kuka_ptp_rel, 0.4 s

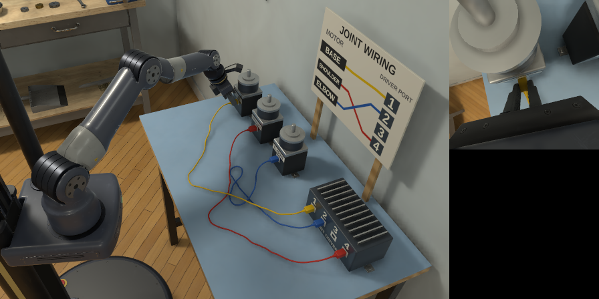R joints -49 69 38 -17 53 40, 572 513 61, 41 12 -90, 29 -96 1, 17. Torso joints 526. Base. Camera 409 -776 1040, 7 72 -69, 100 -10 1

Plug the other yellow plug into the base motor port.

PTP_REL {A1 -0.38, A2 -1.27, A3 2.47, A4 -0.50, A5 -0.92, A6 1.02}
GRIP(36.0)
SET_base({forward 0.6, left 0.3, turn_left -0.07})
